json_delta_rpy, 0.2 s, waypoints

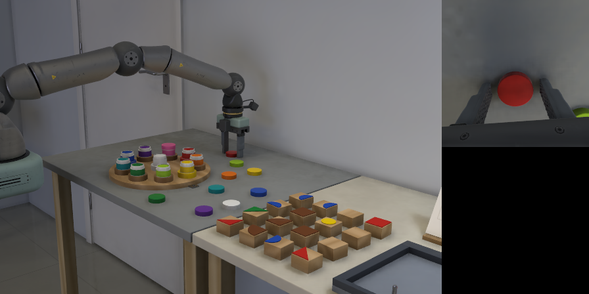R 742 -167 13, 0 0 -100, 0 -100 0, 61. Camera -478 -1511 522, 63 73 -26, 75 -66 0

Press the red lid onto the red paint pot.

{"arm": {"position": {"x": 0.0, "y": 0.0, "z": 0.2}, "grip": 0.29}}
